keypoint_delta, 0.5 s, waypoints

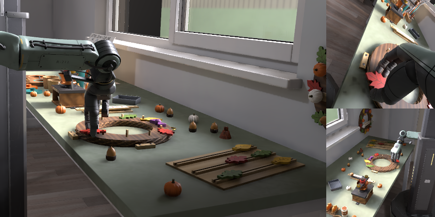R -194 338 1288, 0 100 0, -21 0 98, 42, tips 20 24 149, 31 86 150, 8 85 149, -13 52 67. Base. Camera 380, 1 20 98, 100 -5 0

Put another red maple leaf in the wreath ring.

R500502500497500515503500485t501514497i499493498m500495498r500497507 B501500500
